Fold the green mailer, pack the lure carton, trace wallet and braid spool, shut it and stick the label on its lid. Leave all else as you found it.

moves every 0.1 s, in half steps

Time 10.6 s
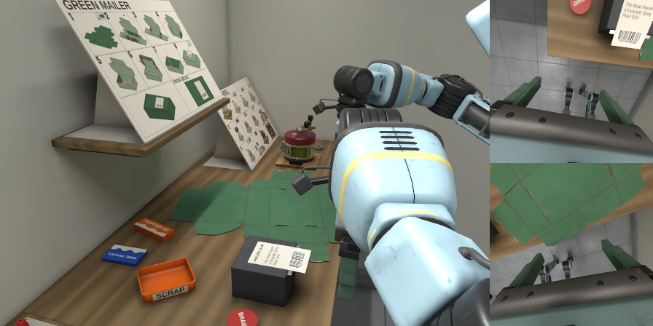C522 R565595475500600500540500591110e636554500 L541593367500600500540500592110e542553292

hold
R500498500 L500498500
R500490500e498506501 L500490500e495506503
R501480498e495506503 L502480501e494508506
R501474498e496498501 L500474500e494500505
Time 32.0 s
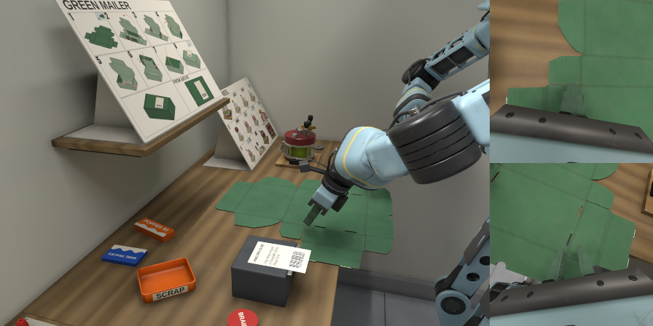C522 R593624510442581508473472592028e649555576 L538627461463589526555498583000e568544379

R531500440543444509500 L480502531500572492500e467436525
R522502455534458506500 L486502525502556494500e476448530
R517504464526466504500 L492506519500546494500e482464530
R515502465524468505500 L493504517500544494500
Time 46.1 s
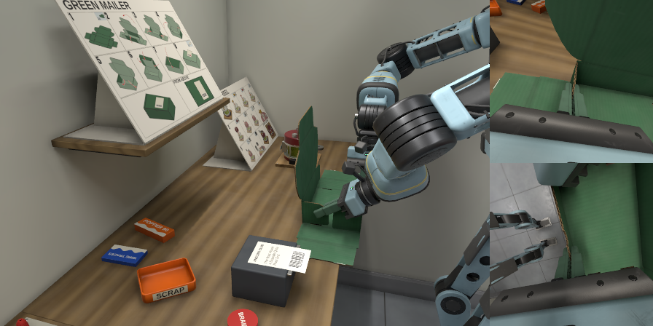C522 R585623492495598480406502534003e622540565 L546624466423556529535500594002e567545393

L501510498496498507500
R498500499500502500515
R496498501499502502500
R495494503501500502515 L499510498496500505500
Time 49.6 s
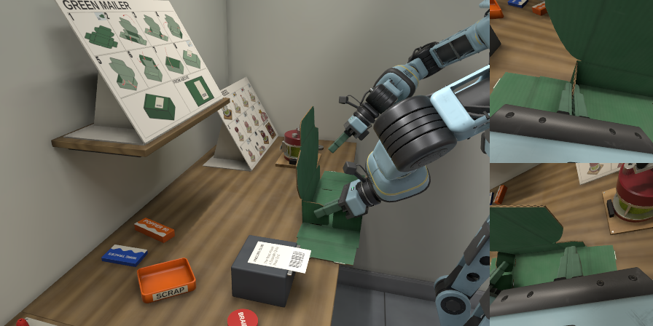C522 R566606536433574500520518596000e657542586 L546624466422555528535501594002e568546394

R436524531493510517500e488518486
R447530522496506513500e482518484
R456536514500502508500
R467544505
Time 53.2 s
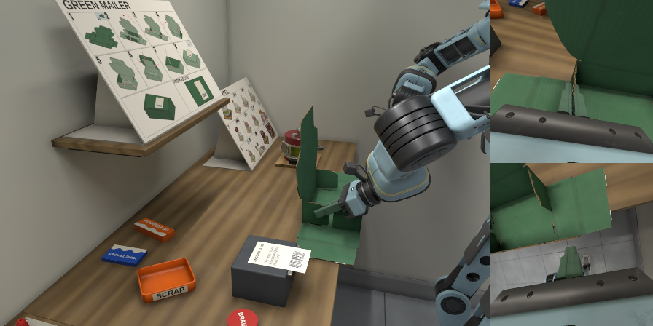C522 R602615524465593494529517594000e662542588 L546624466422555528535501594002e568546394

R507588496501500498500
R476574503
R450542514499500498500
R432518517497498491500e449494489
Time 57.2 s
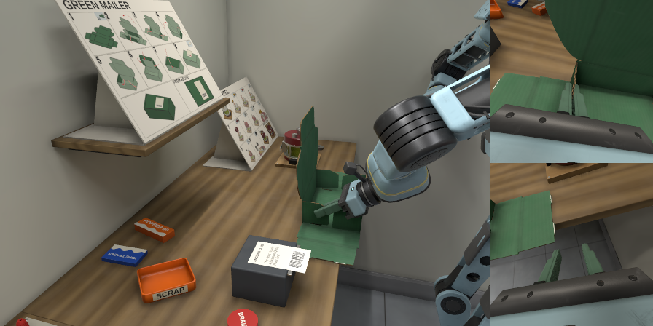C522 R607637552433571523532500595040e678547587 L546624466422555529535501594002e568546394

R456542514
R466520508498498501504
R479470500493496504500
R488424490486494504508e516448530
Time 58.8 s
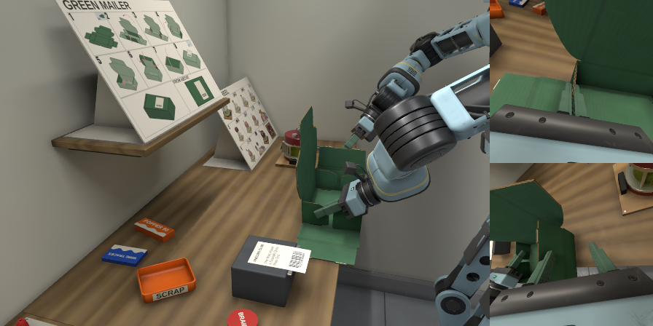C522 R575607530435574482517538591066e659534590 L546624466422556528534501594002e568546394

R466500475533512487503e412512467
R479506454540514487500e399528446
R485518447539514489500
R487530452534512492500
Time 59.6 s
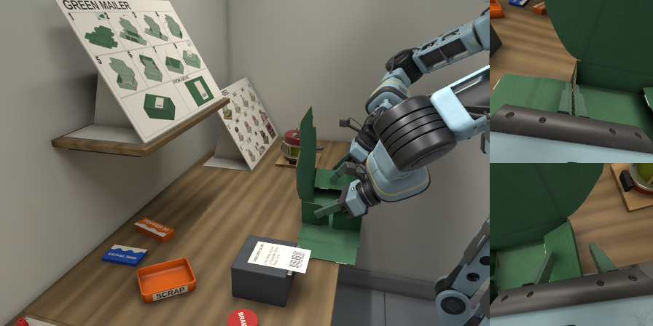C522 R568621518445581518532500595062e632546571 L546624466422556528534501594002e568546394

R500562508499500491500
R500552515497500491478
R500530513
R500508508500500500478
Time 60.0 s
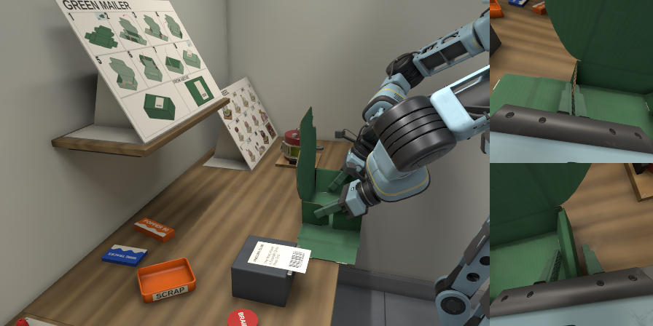C522 R568628519448584516531502595034e632549569 L546624466422556528535501594002e568546394

R501502511505502504500
R502500515506502506491
R502498515506502506500
R501498511505504504490
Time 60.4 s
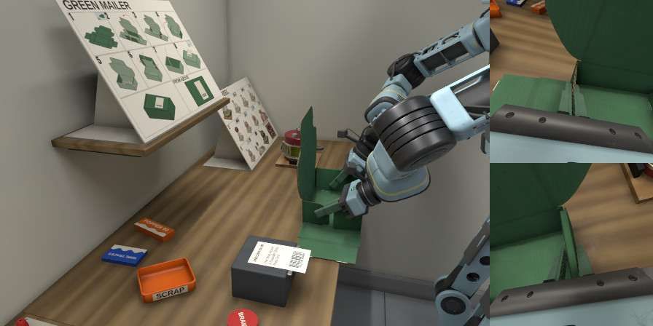C522 R568628520444581517531502595018e634549570 L546624467422556529536501593002e568546394

R501498511506504502490
R500500506504502501492
R499500504502502499494
R498500501502502499495
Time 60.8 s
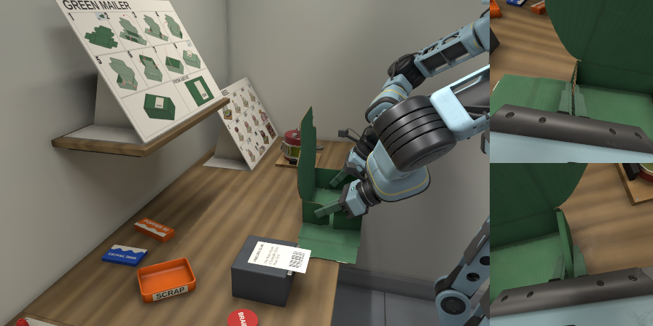C522 R568628521444581518531500595009e634549570 L546624467422556529536501593002e568546394

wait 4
R500500500
hold
hold
R500508500500502500508
R500514500
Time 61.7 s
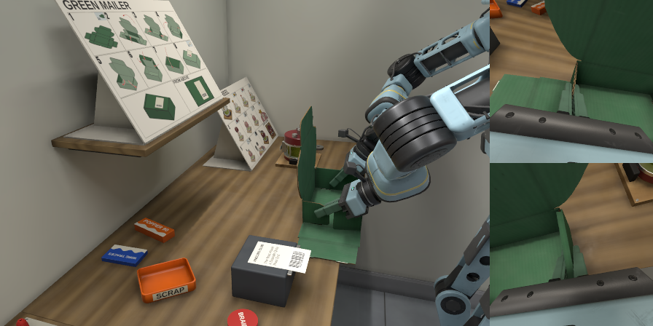C522 R568628521444581518531500595009e634550570 L546624466422556529535501594002e568546394

R500520500
R500522500e496506493
R500522500
hold
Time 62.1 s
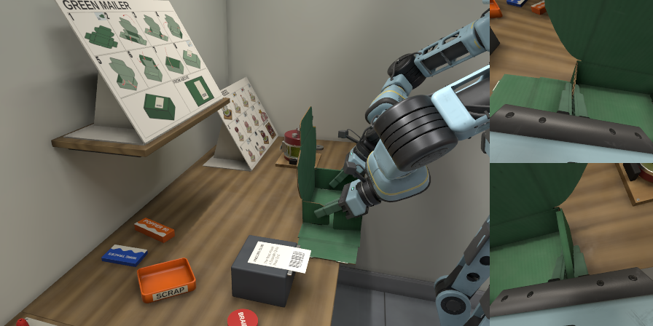C522 R568628521444581518531500595010e634549569 L546624466422556529535501594002e568546394

hold
hold
R500514500500502500490 L503502497497496489517
R500512500 L511498499498496472523
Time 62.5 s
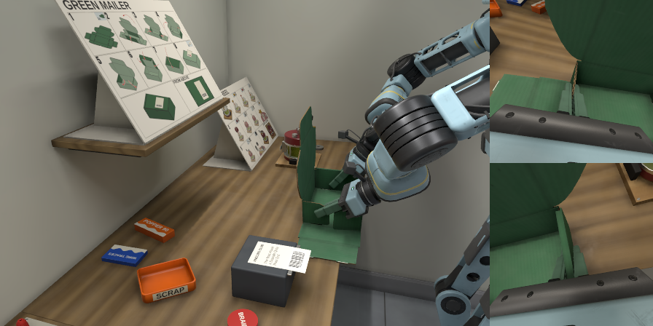C522 R568629521444581518531500595010e634550569 L546624466424558528535500594006e567545393

R500508500 L520500510496500459500e485468493
R500506500 L523504522493504454500e484462505
L524516539495506448500e486466517
L518524550499508448500e489474528
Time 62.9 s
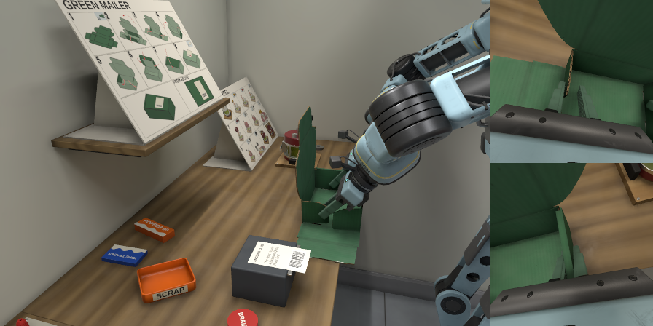C522 R568629521444581519531500595009e634550569 L551626470448581527535491593025e564539393

L505520558502506461500e495484543
L492516560500504479500e503494553
L478508552499502491500
L473502540
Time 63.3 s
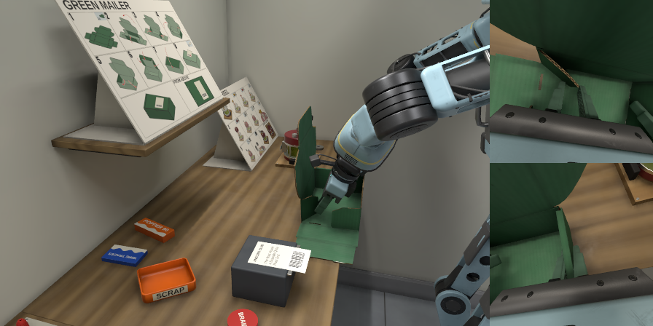C522 R568629521444581519532500595009e634550569 L550629482465589528535484592025e564536403

L481500521
L495500503
L510492482
L521480465
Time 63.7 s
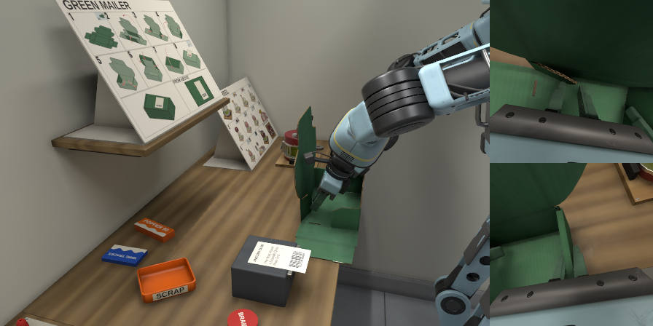C522 R568629521444580519532500595009e634550569 L548628484466589528535484592025e564536404

L528466448
L534456437e486470437
L534442431e486458431
L530436430e491456428
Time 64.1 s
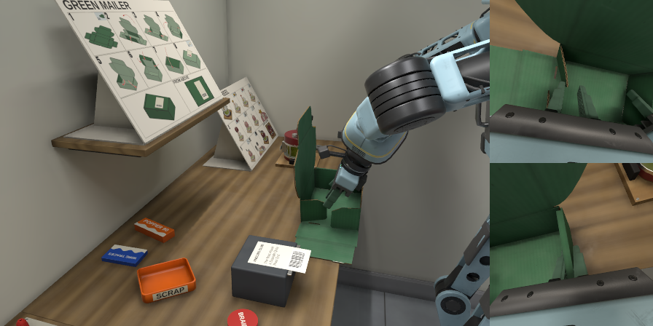C522 R568629521444580519532500595009e634550569 L555618471465589529535484592025e561529391

L527448427e498464426
L523468424499498502507e506478426
L518494420498498512500e512500433
L513510416497496522500e519518437
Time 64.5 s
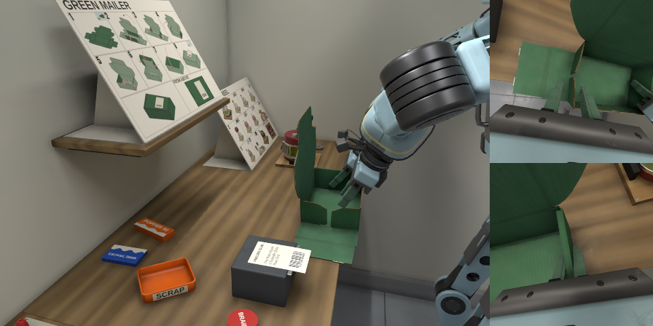C522 R568629521444581519532500595009e634550569 L560610455462588528535486593032e562524375

L512526414497494530500e524536442
L507530414498494535508e531548447
L508536419498494535500e543562442
L505536422499494531500e553566437
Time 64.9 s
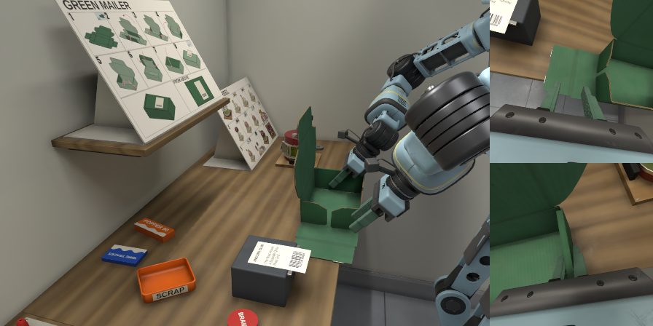C522 R568629521444580519532500595009e634550569 L563616437441577524533496594040e569534363

L503538430497496522500e552550439
L503542436498498512500e540528452
L501548444e533516462
L501556448e536518463
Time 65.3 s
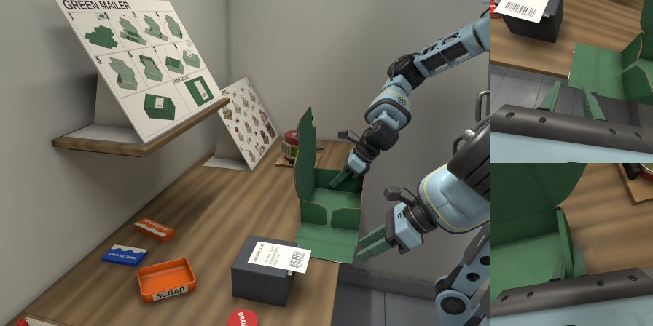C522 R568629521444581519532500595009e634550569 L564625423433570522532500595040e579542352

L501552456e532518472
L502542467
L501526482
hold
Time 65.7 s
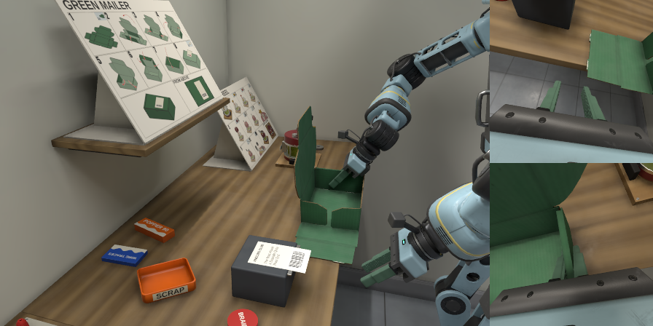C522 R568629521444581519532500595009e634550569 L564634416433570523532500595040e584545348

hold
hold
L478522510
L459544519
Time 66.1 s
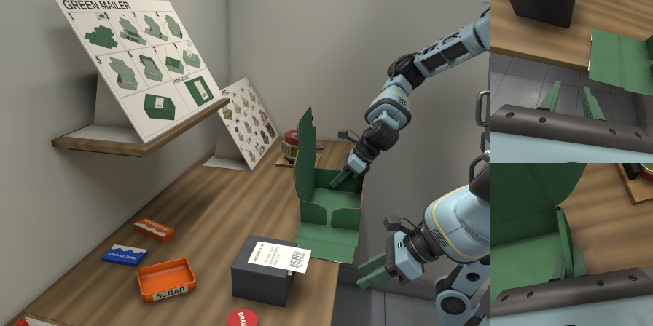C522 R568629521444580519532500595009e634550569 L562636416433570523532500595040e583545349

L458544521
L469522518502500499504e489508524
L485472516507502496500e487478494
L497424516512506495506e492452464
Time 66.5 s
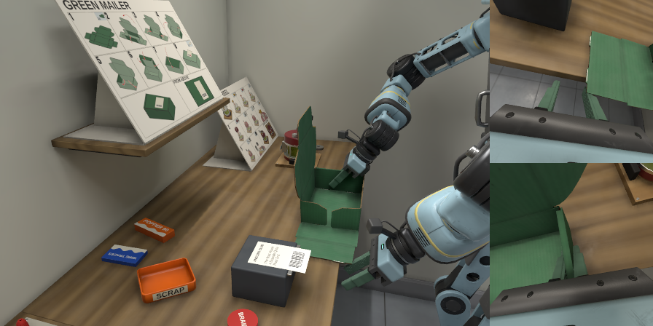C522 R568629521444581519532500595009e633550569 L556637421434571526533496594050e581546353

L505408525517508493500e499446456
L509414538521510492506e500454466
L515426555522510488500e497464482
R502506499501498498500 L519438567523512486506e491474495
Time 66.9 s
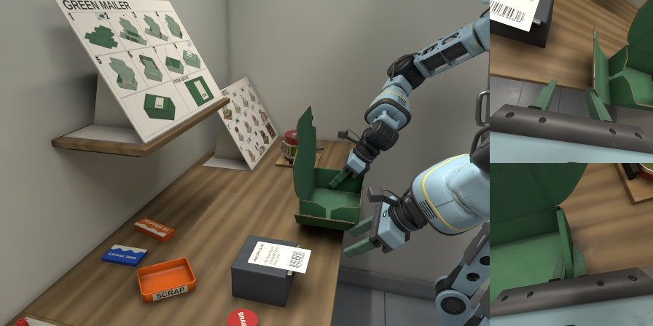C522 R568629521444581519533500595009e634550569 L558621428440570539538482591056e580536345

L523450576524514482500e487482509
L523462580523514480504e482490518
L509462580520512481500e475486528
L486464573514508481500
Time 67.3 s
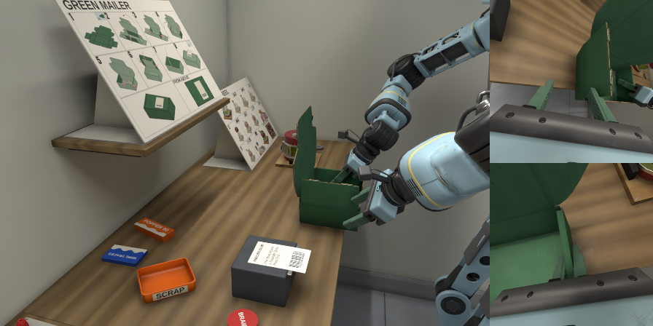C522 R568629521444580520533500594009e634550569 L562611444454570555542462582066e576533349

L447470557504504487500
L422482543496502493500
L429490533485498500500e458462560
L455494530475492507503e458466577
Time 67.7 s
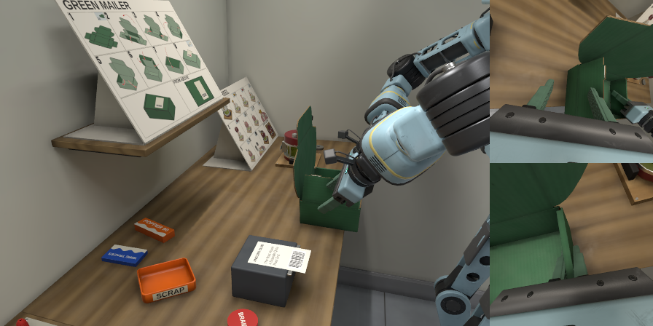C522 R568629521444581520533499595009e634550569 L547607455458574552540464584066e568526359

L488498540465488512500e458480604
L512504550460486513500e463496627
L522520551460486513500e476512633
L522532544467488513500e492526623
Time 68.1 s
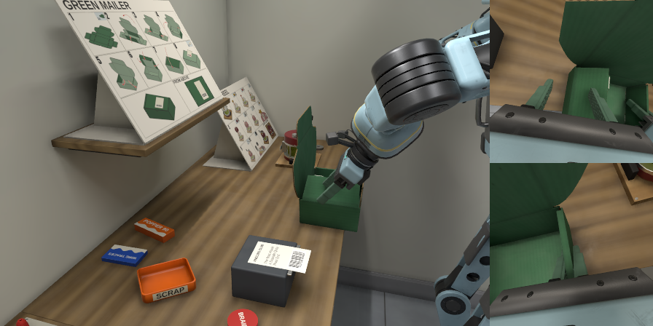C522 R568629521444581520533500594009e633550569 L549609465447581527534491594068e561524383

L515546532478492510500e505536587
L509558517488496505500e511542554
L503566505494498500497e512542529
L501568498497500495494e512538514
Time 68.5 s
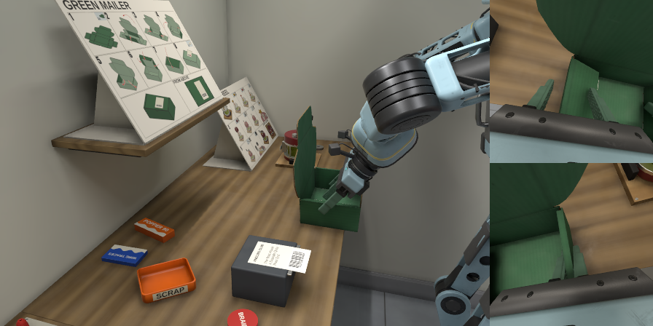C522 R568629521444581520532499595009e633550569 L550620468445581518532500595062e562531397

L494564492497500491500e511530505
L491554489497500491478e508520502
L492532491
L495508494500500500477
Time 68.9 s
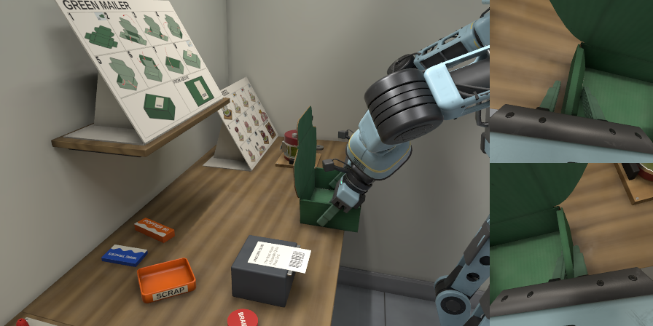C522 R568629521444581519532500595009e633550569 L550629467449584518532499595034e564536398

L496498493500498506500
L493496488500498508490
L493494489500498508500
L494496492500498508490
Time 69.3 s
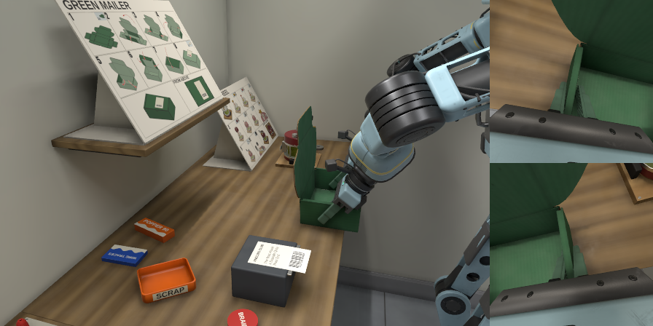C522 R568629520444581519532500595009e633550569 L549628466445582519532499595017e564537396

L495498494498498506490
L497498497497500503493
L498498499498500501494
L498498501500500500495
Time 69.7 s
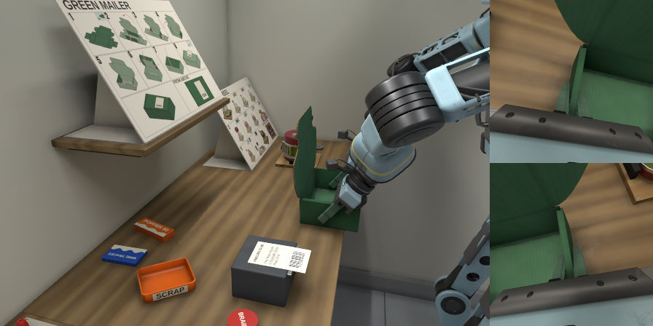C522 R568629521444581519532500595009e633550569 L549628466444581518532500595009e564537396

hold
hold
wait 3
L500506500502500501508
L500512500
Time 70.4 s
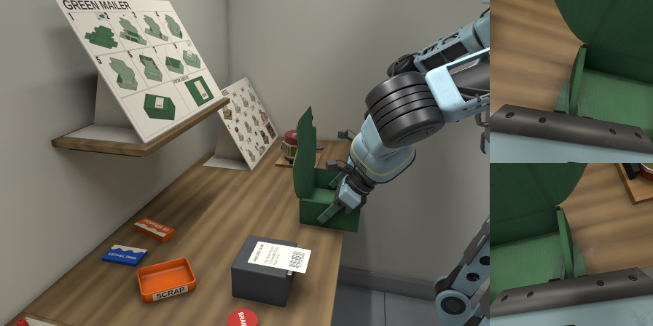C522 R568629521444581519532500595009e633550569 L549628466444581519532500595009e564537396

L500516500
L500518500
L501518498
hold
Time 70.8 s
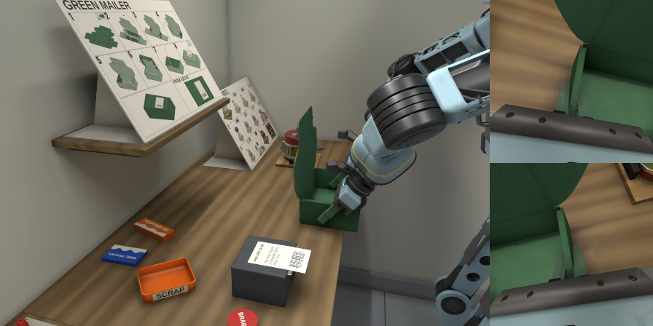C522 R568629521444581519532500595009e633550569 L549629466444580519532500595010e564538396

hold
R498504506 L501510498499498498490
R493504510 L498504499
R478502516500498500500 L486502504
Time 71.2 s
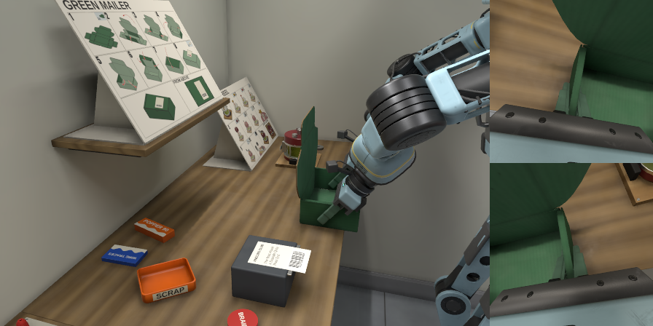C522 R567629521444581519531500595009e633550569 L549629466444581518531500595009e564538397

R462502522 L470502510e497490510
R446502525 L452502514e496486513
R440502526 L440502517500502500500e498488514
R442502524 L443502516e498492514
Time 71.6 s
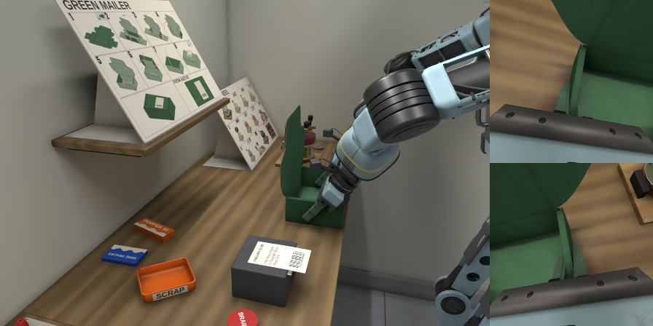C522 R556629525444581518531500595009e630548567 L538629470444581518531500595009e564536400

R454502521 L452502513
R474502515 L473502506
hold
R498502506 L499500498
hold
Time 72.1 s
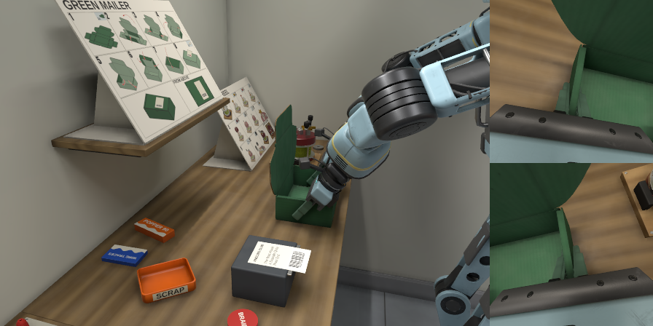C522 R551629527444581518531500595009e627547566 L533629472444581518531500595009e564536402

R500500500500500500500 L500500500500500500500
hold
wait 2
R500502500500500500515 L500502500500500500515
hold
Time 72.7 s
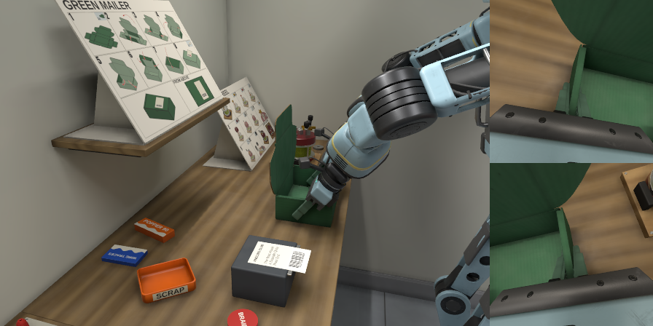C522 R551629527444581518531500595011e628547566 L533629472444581518531501595010e564536402

hold
hold
R502500499500500500510 L502500499500500500510
R509484499 L510486495
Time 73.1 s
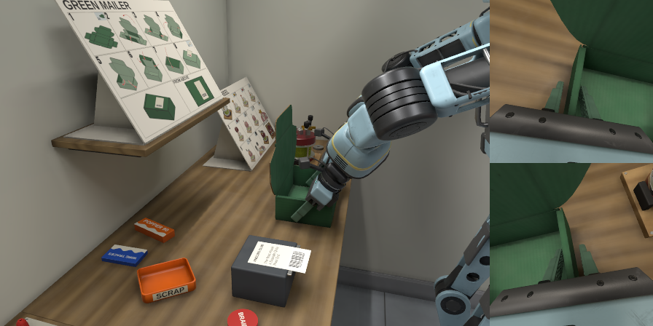C522 R551629527444581518531500595034e628547566 L533629472444581518531500595034e564536402

R520464498500500500506 L520466489501500498506
R533442493 L536444486
R548430486e515470534 L550432482e486456471
R558438482501500498500e514474529 L553434477498502499500e485456473
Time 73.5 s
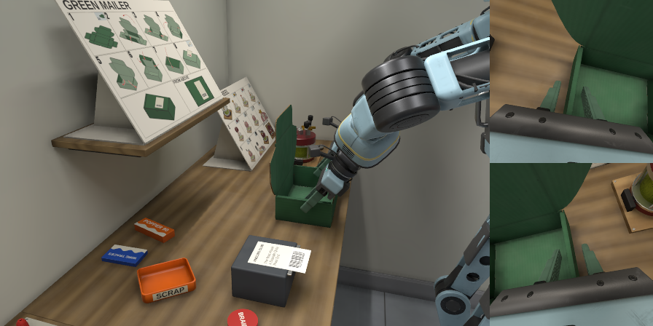C522 R558617525444581518531500595040e630543572 L540618469444581519531500595040e561529396

R563456479e516484522 L551446470497502497500e490464470
R572474476500498494500e519494519 L547460450495504490500e493466454
R580476472499496491500e520496517 L541464429492506485500e495456436
R590484471500496487500e519500514 L539474414489508482500e499454427
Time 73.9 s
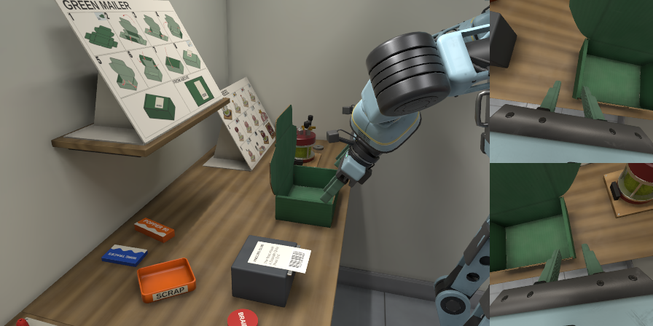C522 R573610520447583517530499596040e635540576 L550608458450585517534501594040e559521386

R595486469498494485500e517502512 L537480413487510479500
R595490469498492485500e514502509 L537486415487510479500
R591494469499492483500e511504505 L537492419489508482500e521490419
R585496474498490479500e508502502 L539492422491508483500e525498420
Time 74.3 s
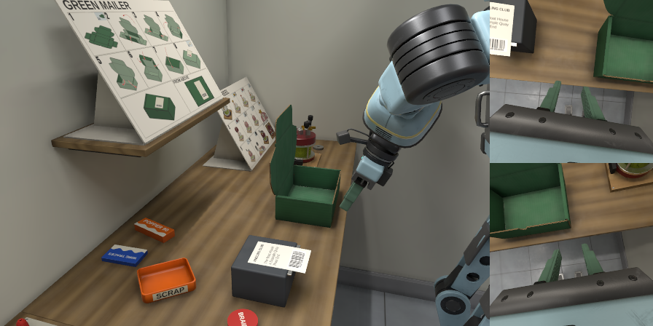C522 R593607514455588514524497597040e638541578 L559604440463592513541503591040e562514369

R578500476497490474500e503500503 L538494424490508484500e527498425
R567500479496488472500e499498502 L534496435490506486500e528504435
R558500482496488472500e496494499 L528496448491504487500e527502447
R535500490498492480500 L516500469
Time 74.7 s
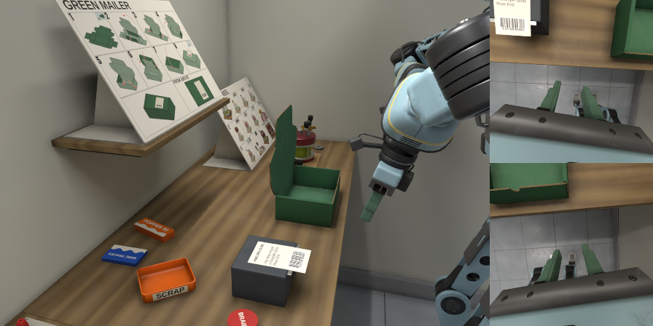C522 R608607509472596509515496599040e638540579 L566603426474596508545505589040e568514355

R514500496 L505500489
hold
L500500500
hold
hold
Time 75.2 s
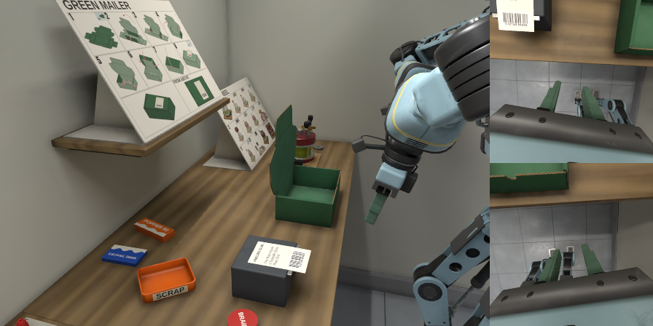C522 R610607509476597508514495599040e638540579 L567603425475596508546505589040e569514353

B502500500
B511500500
B524499500
B538499499
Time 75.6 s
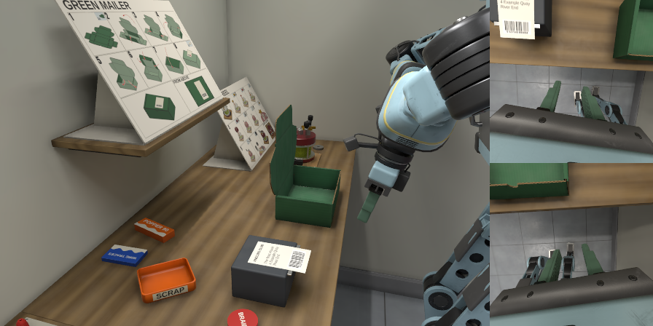C522 R605606510475596508514495599040e633540580 L562602427474596508545505589040e564514355

B550499499
B558499499
B562499499
B561499499
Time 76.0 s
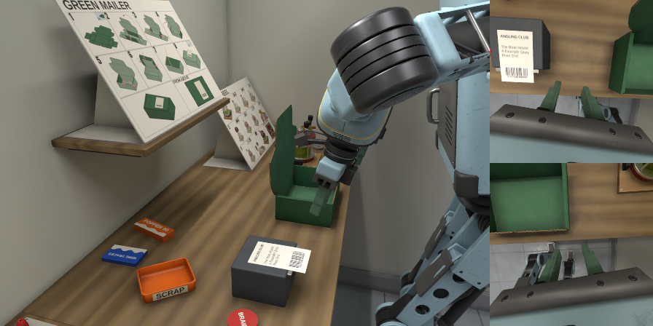C522 R584607518475597508514495599040e612540588 L540603434475596508546505589040e542514363

B556499499
B548498499
B538499499
B525499499
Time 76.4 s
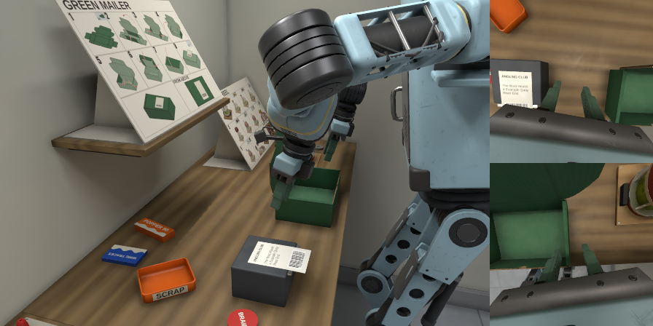C522 R563607525476597508514496599040e592540595 L519603442475597508546505589040e521514370

B511500500
hold
hold
hold
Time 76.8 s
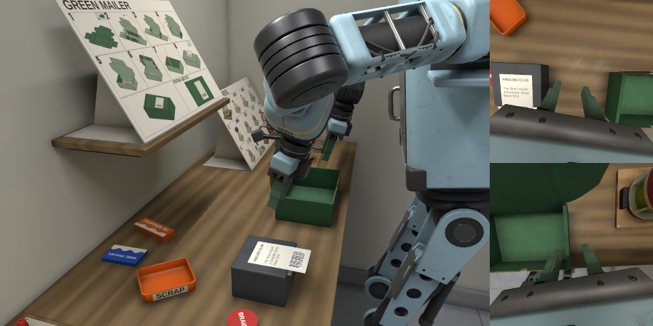C522 R561606526475597508514495599040e589540596 L517603442475596508546505589040e519514371

hold
hold
hold
hold
